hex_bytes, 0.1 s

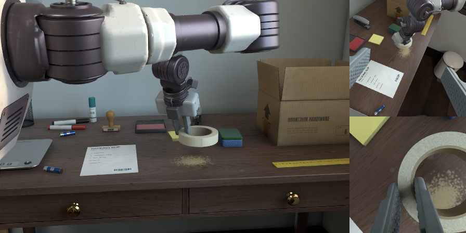R 24 318 958, 16 91 39, 93 0 -37, 19. L -296 -38 765, 79 50 35, 36 8 -93, 104. Camera 379, 0 27 96, 100 0 0

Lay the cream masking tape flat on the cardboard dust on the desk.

7A8771832800800800DEE800800800800800800000
